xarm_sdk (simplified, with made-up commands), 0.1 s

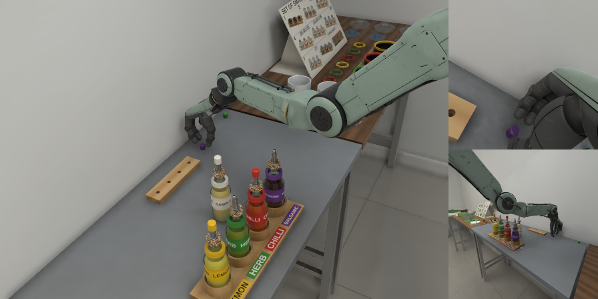R 799 -59 36, 0 0 -100, 100 3 0, 30, tips 19 32 149, 31 80 150, 8 81 150, -13 48 80. Base. Camera -27 702 810, 56 -58 -59, -75 -66 -6
arm.set_servo_cartesian([798.5, -58.7, 36.2, -180.0, 0.0, 91.4])
arm.set_gripper_position(218)
arm.move_thumb(19.5, 31.7, 148.7)
arm.move_index(30.7, 79.7, 150.2)
arm.move_middle(8.5, 81.0, 149.6)
arm.move_ring(-13.4, 48.4, 79.9)
base.move(0.0, 0.0, 0.0)

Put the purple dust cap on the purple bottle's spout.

arm.set_servo_cartesian([798.4, -56.7, 25.0, -180.0, 0.0, 91.4])
arm.set_gripper_position(155)
arm.move_thumb(19.5, 35.7, 148.8)
arm.move_index(30.7, 73.7, 150.3)
arm.move_middle(8.5, 76.0, 149.6)
arm.move_ring(-13.3, 48.4, 80.0)
base.move(-0.1, 0.0, 0.0)
